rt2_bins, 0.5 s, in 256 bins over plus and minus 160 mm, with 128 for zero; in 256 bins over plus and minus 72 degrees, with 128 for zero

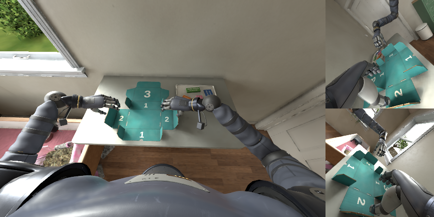R 439 -12 972, 19 31 -93, 13 93 34, 76, tips 15 3 124, 21 93 125, 4 95 125, -12 93 121, -27 94 108. L 420 321 972, 22 -29 -93, -23 91 -34, 76, tips 15 -1 125, 21 -89 125, 4 -95 125, -12 -95 121, -28 -98 106. Base. Head 5 56. Camera 120 6 1483, 55 5 -83, 8 -100 0

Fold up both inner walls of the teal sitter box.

0 131 110 127 125 118 133 98 128 133 128 128 121 128 128 122 128 128 121 128 128 123 129 129 145 126 133 119 123 95 128 124 128 128 135 128 128 134 128 128 135 128 128 135 131 128 128 128 128 128
